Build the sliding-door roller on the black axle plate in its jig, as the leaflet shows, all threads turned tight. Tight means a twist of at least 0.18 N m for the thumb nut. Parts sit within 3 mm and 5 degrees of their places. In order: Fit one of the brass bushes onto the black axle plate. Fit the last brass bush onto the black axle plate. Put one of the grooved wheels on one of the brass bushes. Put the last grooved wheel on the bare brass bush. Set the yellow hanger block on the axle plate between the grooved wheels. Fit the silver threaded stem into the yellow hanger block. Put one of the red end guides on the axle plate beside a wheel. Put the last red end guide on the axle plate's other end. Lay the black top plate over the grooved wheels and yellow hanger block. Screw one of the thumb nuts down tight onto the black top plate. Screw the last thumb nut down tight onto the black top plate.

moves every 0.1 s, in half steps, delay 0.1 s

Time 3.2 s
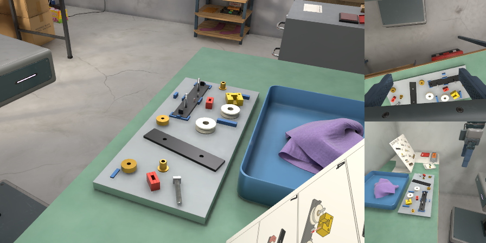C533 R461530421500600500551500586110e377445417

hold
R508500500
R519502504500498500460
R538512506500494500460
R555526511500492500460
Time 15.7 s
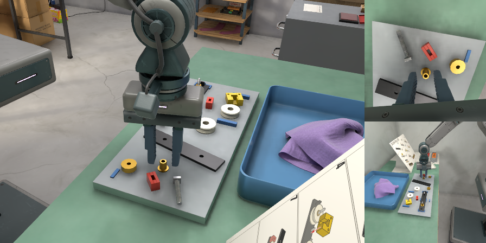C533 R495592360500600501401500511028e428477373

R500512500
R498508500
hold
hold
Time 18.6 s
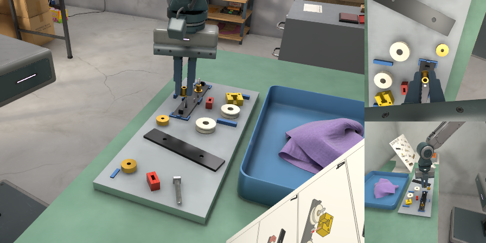C533 R503582404500600501400500510011e433471395

R504512530
R500510512
R501504504
hold
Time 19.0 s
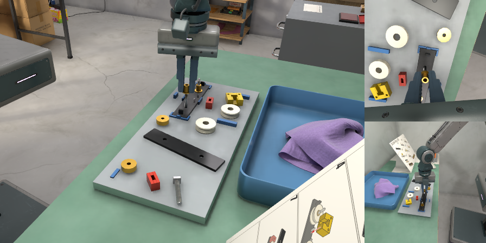C533 R504584408500600501400500510011e434472396

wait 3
R500502500
R500506500
R500510500
R500514498
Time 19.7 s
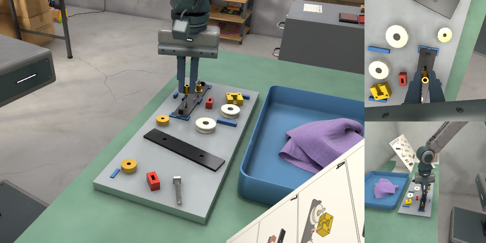C533 R504585408500600501400500510011e435473396

R500518498
R498524500
R498526500
R500524500
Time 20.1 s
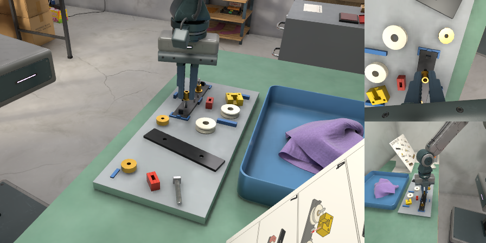C533 R504589408500600501400500510011e436474396

R502518498
R500512500
R500508500
hold
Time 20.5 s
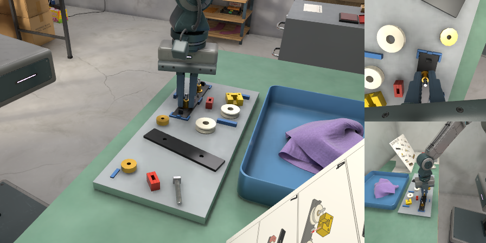C533 R504593408500600501400500510011e438476396

hold
R500500500500500500510
R500500500500500500509
hold
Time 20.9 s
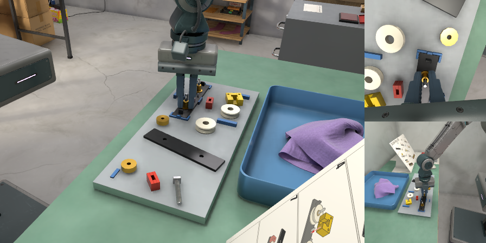C533 R504593408500600501400500510020e438476396

hold
R500498500
R500486500
R500470500
R502450498
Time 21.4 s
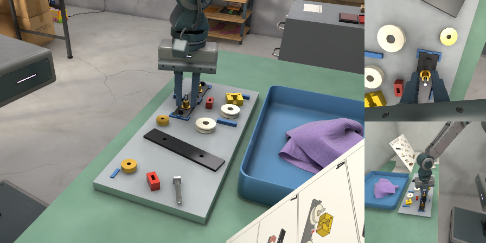C533 R504591408500600501400500510020e438476396

R504434491500498500500
R514430470500494500500
R528440447500490500536
R537484431500486500500
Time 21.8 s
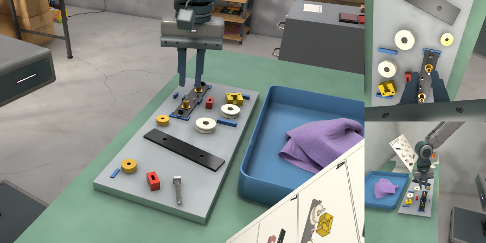C533 R506578403500600501400500507020e433471395

R537530431500486500500
R529556451500490500500
R517562472500494500500
R506550489
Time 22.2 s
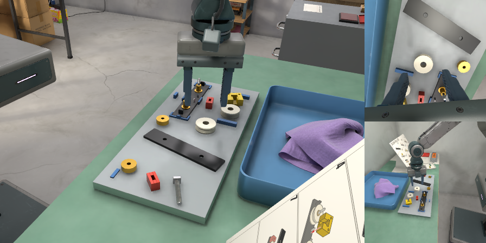C533 R514586391500600501400500498056e439480387

R501534496
R500516500
hold
R500500500
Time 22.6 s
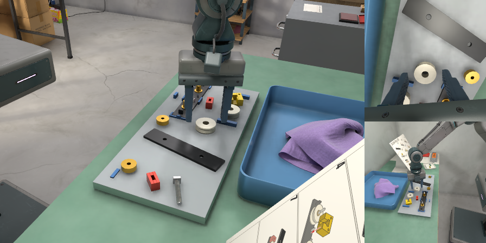C533 R514590390500600501400500498056e440482386

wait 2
R500504500
R500508500500498500500
R500516500
R500520500
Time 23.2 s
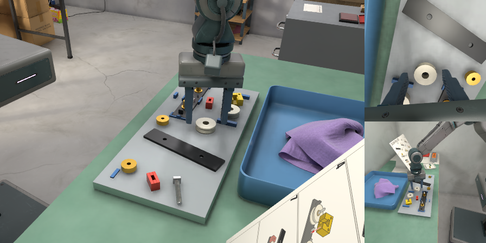C533 R514591390500600501400500497056e441483386

R498518500
R500512500
R500506500
hold
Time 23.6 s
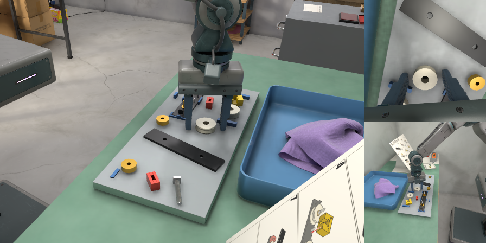C533 R514595390500600501400500497056e442485386

hold
R500498500500500500472
hold
R500500500
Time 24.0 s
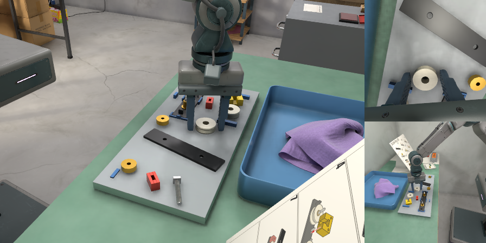C533 R514595390500600501400500497039e442485386

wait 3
R498488500
R499474504
R499460523500498500500
R497454546500496500500
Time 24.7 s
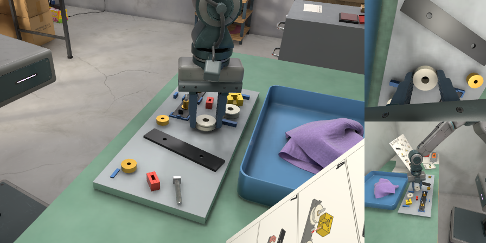C533 R514591391500600501400500497038e440482387

R496458568498492500500
R493468585500490500500
R493480595500490500500
R493490595500490500500
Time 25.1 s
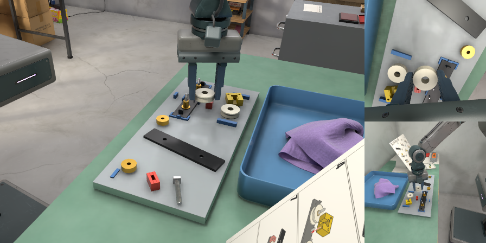C533 R513584404500600500400500492038e439478393

R495498583500492500500
R496504568500494500500
R496508548502494500500
R498510529
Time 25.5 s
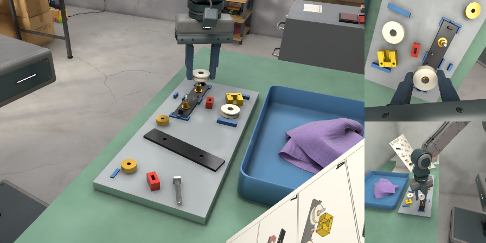C533 R512583424500600500401500485038e440477402

R499506513
R501502504500500500500
R500500500
hold
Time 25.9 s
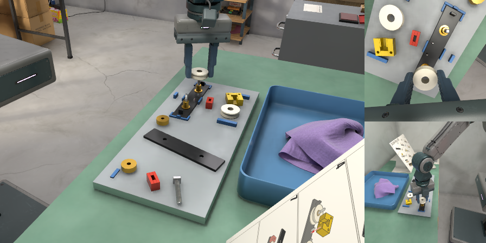C533 R511585426500600501401500484038e441477403

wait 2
R500502500
R500506500
R500508498
R500512498
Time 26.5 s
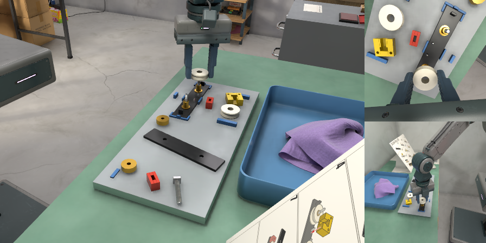C533 R511585426500600501401500484038e441478403

R500518500
R500524500
R500524500e510510510
R500522500e508508511
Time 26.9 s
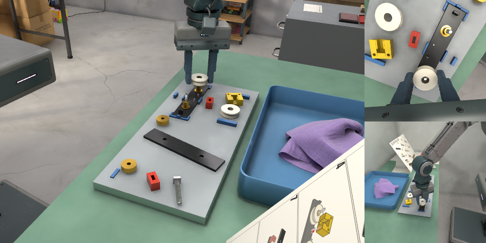C533 R511590426500600501401500484038e443480403

R498518500e507508505
R500514498e506506501
R500508500e504504499
hold
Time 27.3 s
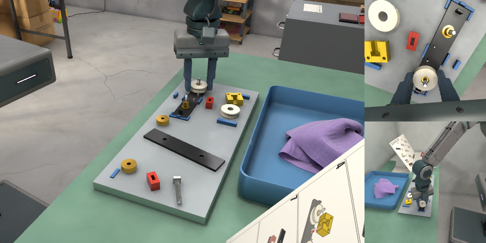C533 R511593426500600501401500484038e444481404

hold
hold
R500500500500500500510
R500500500500500500509
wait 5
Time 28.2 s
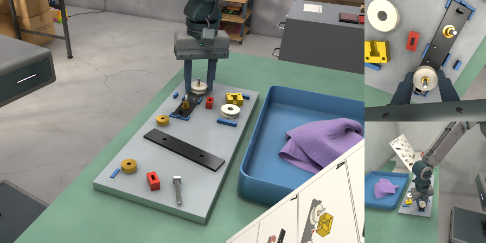C533 R511593426500600501401500484047e444481404

hold
R500492498
R500480498
R500460498
R500440498
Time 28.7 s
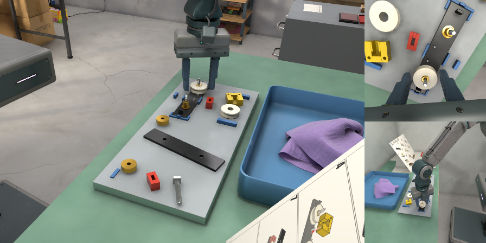C533 R511590426500600501401500484047e443479404

R508426488
R521420471
R537436451500500502508
R549466433
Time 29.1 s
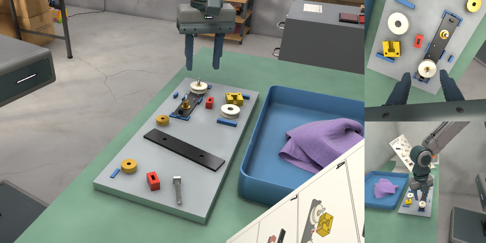C533 R513577423500600501401500484047e439475403

R552506428
R547542433
R536562450
R524566468
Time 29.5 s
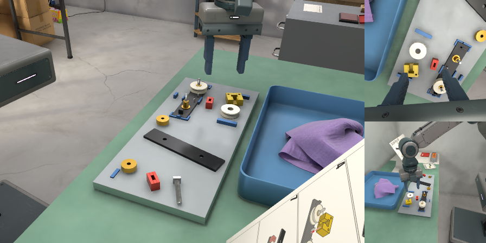C533 R525578407499600501401499484055e446485396

R511556483
R503542493
R502526498
hold
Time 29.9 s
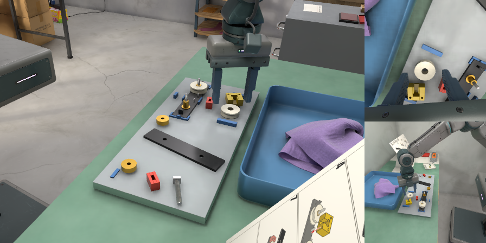C533 R527589404499600501401499484055e449491394

hold
hold
hold
R500504500
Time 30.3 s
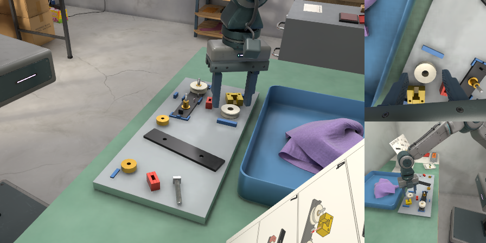C533 R527590404500600501401500484055e449491394

R500508500
R498512500
R498512500
R500514500
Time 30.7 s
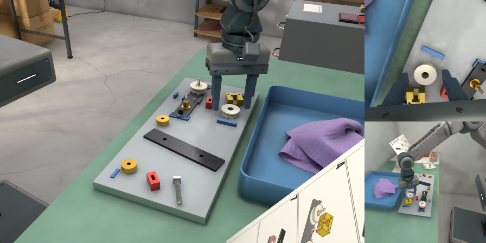C533 R527592404500600501401500484055e450492394

R500518500
R500516500
R500510500
hold
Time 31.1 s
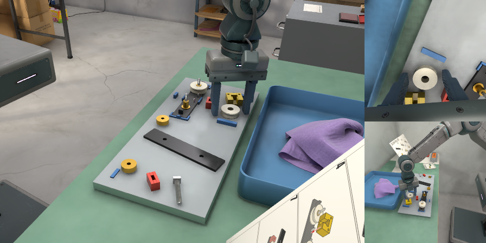C533 R527595404500600501401500484055e451493394

hold
R500500500500500500473
hold
hold
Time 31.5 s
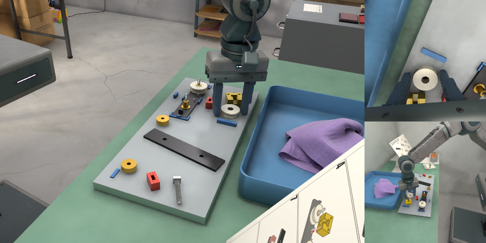C533 R527595404500600501401500484038e451493394

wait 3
R498488500
R494474501
R480460502
R464454503
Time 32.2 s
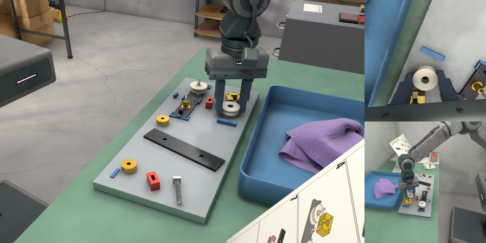C533 R526592405500600501401500484038e448490394

R440458508
R425470512
R424484510
R434494508
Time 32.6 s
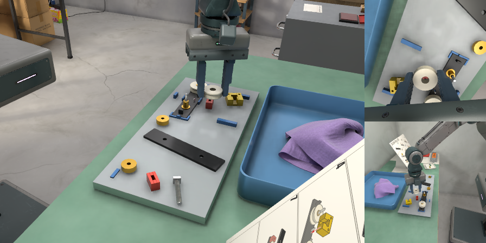C533 R513584406500600501401500484038e438477394

R454504505
R472506504
R486506503
hold
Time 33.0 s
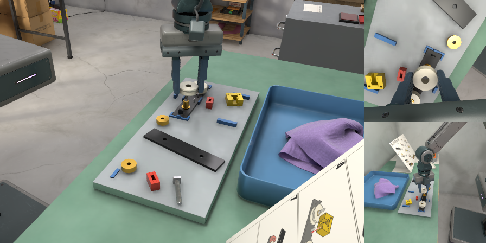C533 R504584407500600501401500484038e434473395

hold
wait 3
R500502500
R500506500
R500510500
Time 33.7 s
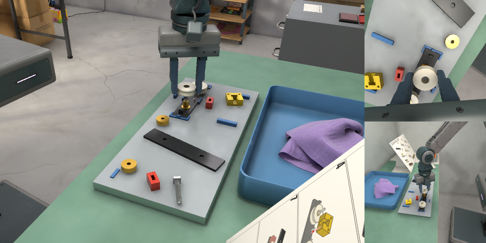C533 R504585408500600501401500484038e435473394

R500514500
R500518500
R500522500
R500524498
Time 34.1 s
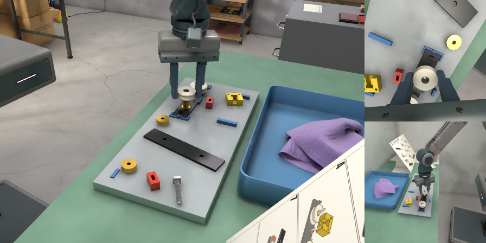C533 R504588408500600501401500484038e436474394

R500522498
R500518500
R500512500
R500508500
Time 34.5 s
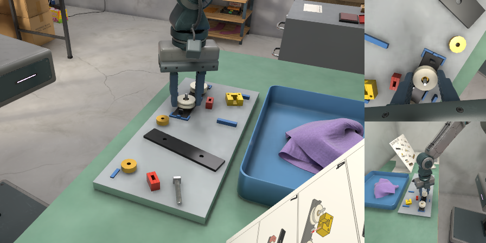C533 R504593408499600501401500484038e438477394

hold
hold
R500500500498500500510
R500500500498500500509
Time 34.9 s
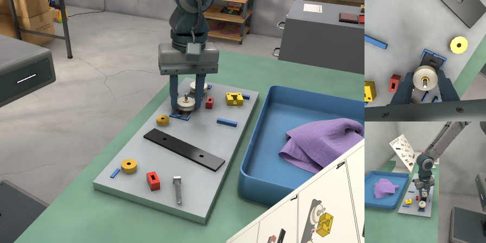C533 R504593408500600501401500484038e438477394

R500496500
R500484500
R500468500
R502444502502504500500
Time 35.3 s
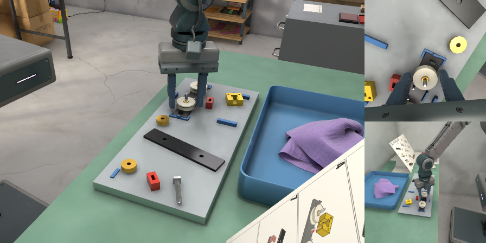C533 R504592408499600500401499484047e438476395

R507424503502514500500
R522414508500544500500
R540418514500574500500
R553442520500594500500
